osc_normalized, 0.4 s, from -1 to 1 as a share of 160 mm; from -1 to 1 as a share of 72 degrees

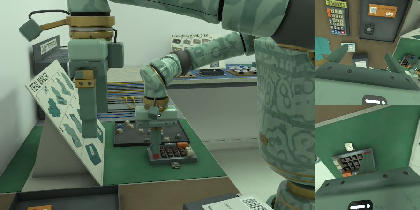R 473 28 45, 1 0 -100, 99 12 1, 0. L 575 385 256, 0 0 -100, 0 -100 0, 110. Base. Camera 496 866 408, -3 -96 -27, -100 3 0

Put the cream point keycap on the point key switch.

[-0.003, 0.001, 0.086, 0.000, 0.000, 0.000, 1.00, 0.000, 0.000, 0.000, 0.000, 0.000, 0.000, -1.00, 0.000, 0.000, 0.000]
